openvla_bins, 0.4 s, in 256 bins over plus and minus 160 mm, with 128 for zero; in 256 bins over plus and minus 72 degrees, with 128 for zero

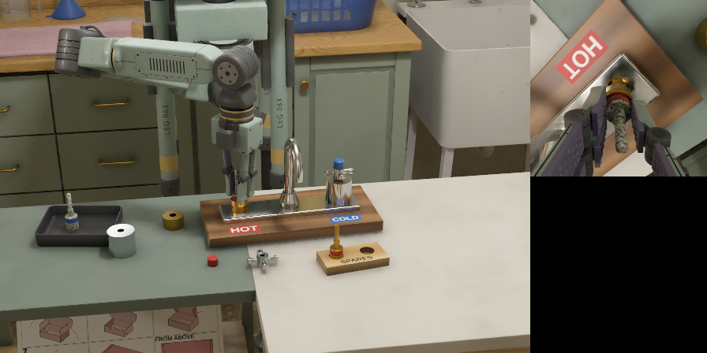R -52 23 1680, 0 90 44, -83 -24 50, 22. Camera 838, -2 -90 -44

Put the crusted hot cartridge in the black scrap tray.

128 127 128 129 172 149 23
